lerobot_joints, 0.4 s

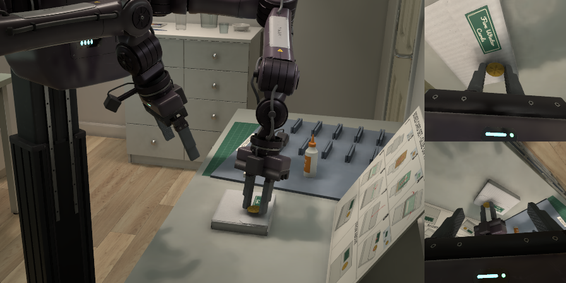R joints 88 38 -86 127 -71 -8 109, 379 -4 203, 14 36 -92, -93 36 0, 110. L joints 84 40 -109 96 -57 0 59, 475 131 44, 1 -22 -97, 100 8 -1, 31. Torso joints 781. Base. Camera 1105 -743 600, -61 71 -36, 75 66 2
{"right_j1.pos": 87.6, "right_j2.pos": 37.6, "right_j3.pos": -86.4, "right_j4.pos": 126.6, "right_j5.pos": -71.1, "right_j6.pos": -8.2, "right_j7.pos": 108.6, "right_grip.pos": 100, "left_j1.pos": 84.3, "left_j2.pos": 40.4, "left_j3.pos": -108.8, "left_j4.pos": 95.8, "left_j5.pos": -57.1, "left_j6.pos": 0.2, "left_j7.pos": 58.9, "left_grip.pos": 28, "t1.pos": 780.9, "forward.pos": 0.0, "left.pos": 0.0, "turn_left.pos": 0.0}

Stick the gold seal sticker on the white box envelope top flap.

{"right_j1.pos": 87.6, "right_j2.pos": 37.6, "right_j3.pos": -86.4, "right_j4.pos": 126.6, "right_j5.pos": -71.1, "right_j6.pos": -8.2, "right_j7.pos": 108.7, "right_grip.pos": 100, "left_j1.pos": 83.7, "left_j2.pos": 40.5, "left_j3.pos": -108.8, "left_j4.pos": 95.6, "left_j5.pos": -56.3, "left_j6.pos": 0.0, "left_j7.pos": 58.4, "left_grip.pos": 42, "t1.pos": 780.9, "forward.pos": 0.0, "left.pos": -0.1, "turn_left.pos": 0.0}
